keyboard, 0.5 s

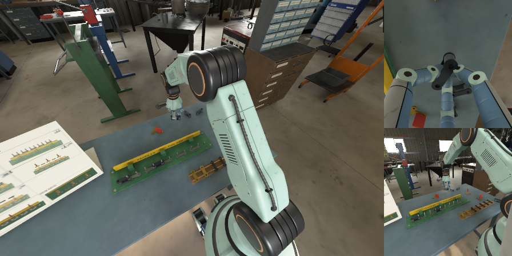R -98 571 537, -1 100 0, 4 0 100, 0, tips 0 -14 145, 5 1 146, -6 2 145. Base. Head -28 52. Camera 642, 0 79 62, 100 0 0

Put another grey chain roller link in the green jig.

> d40 r15 s107 i3 q15 j1 z7
